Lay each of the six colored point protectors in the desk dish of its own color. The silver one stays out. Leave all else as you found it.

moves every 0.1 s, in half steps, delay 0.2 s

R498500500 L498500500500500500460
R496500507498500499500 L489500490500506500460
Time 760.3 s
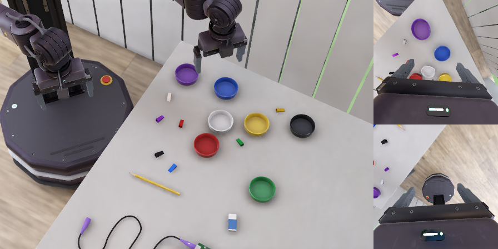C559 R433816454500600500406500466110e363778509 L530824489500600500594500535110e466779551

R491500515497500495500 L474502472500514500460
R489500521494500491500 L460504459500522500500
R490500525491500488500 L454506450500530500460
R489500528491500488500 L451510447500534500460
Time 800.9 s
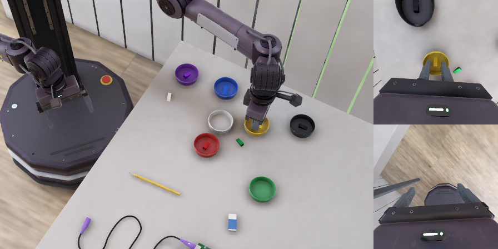C559 R427861468520597484407513464110e341826523 L558850459503600498458499409026e501794523

L484482477487526481500
L481488474487526483500e485530522
L481490474485524483500
L480494472483524484500
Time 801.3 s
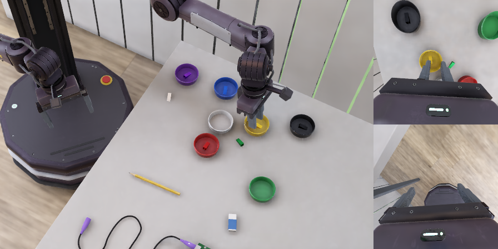C559 R427861468520597484407513464110e341826523 L556845456515598485442496419026e497801527

L480496472485526483500
L481500474485526481500
L481504474485524483500
L482510478486522485500
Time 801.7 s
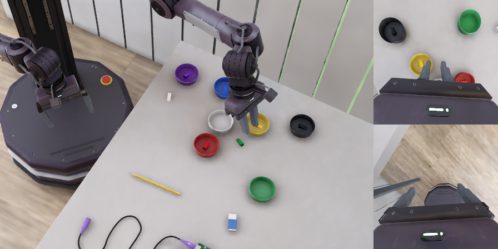C559 R427861468520597484407513464110e341826523 L552843450523593471427496432026e496806534

L485514481488520487500
L489514488492514492500
L497510495495506495500
L498506499
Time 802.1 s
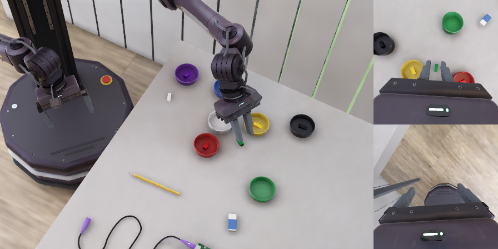C559 R427861468520597484407513464110e341826523 L548845444527586457416500445026e498808544

L499502502
hold
hold
hold
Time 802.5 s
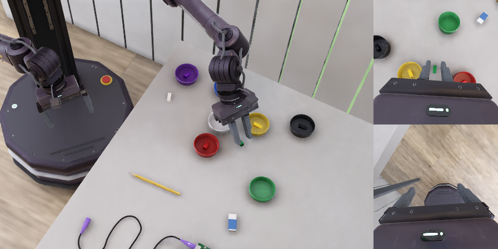C559 R427861468520597484407513465110e341826523 L548847444528585455415500448026e499808546

hold
hold
L500500502
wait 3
L498516500
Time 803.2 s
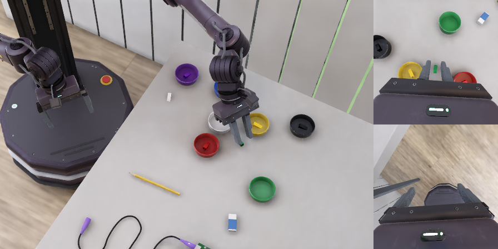C559 R427861468520597484407513464110e341826523 L548847444528585455415500448026e499808546

L500534502500498500500
L500536502
L499524502
hold
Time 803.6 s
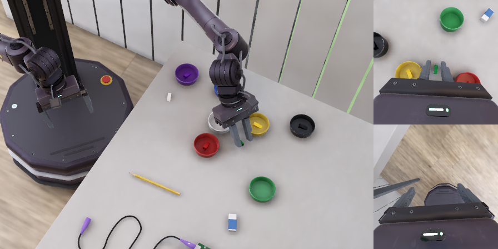C559 R427861468520597484407513464110e341826523 L548852444528585455415500447026e499808547

L499502502
hold
L498500500
hold
hold
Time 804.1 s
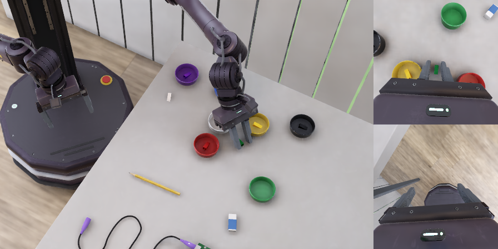C559 R427861468520597484407513464110e341826523 L548854444528585455415500447026e499808548

L498498500500500500474
hold
hold
hold
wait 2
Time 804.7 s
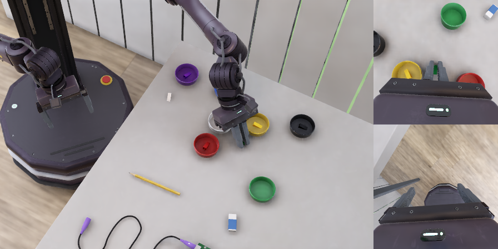C559 R427861468520597484407513464110e341826523 L548854444528585455415500447009e499808547

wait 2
L499480502498500499500
L500458498495500497500e497502497
L508448475493500496500e501494479
L516448448492502494500e509482463
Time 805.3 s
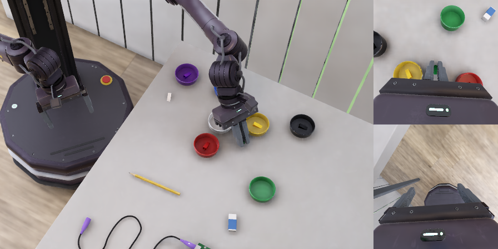C559 R427861468520597484407513464110e341826523 L549851444529584454415500447009e499808548

L524462426492502494500e515472447
L528478410490500492500e515466436
L529492406488500493500e509460432
L530500410488500493500e502456429
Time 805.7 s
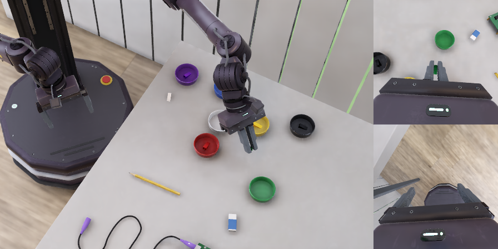C559 R427861468520597484407513465110e341826523 L553842431531580449415500448009e501805540

L527508427490500492500
L519514446492500494500
L510514468495500495500
L505512486
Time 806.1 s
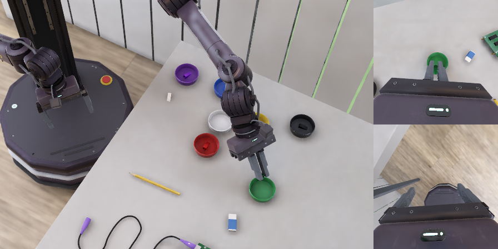C559 R427861468520597484407513464110e340826523 L559843413535575443415500448009e501796525

L500508498
hold
hold
L499500502
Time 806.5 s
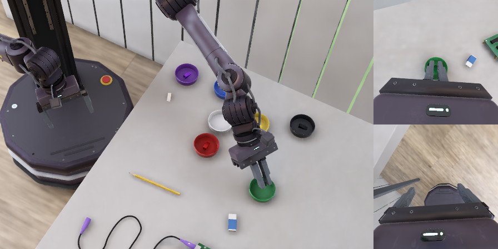C559 R427861468520597484407513464110e340826523 L560845409536573442415500448009e500793520

L499502502
L496516501
L494530501498498500500
L496530501
L499522502
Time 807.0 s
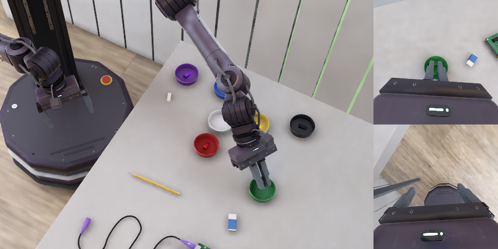C559 R427861468520597484407513464110e340826523 L559848409536573442415500448009e500793520

L498508500
hold
hold
hold
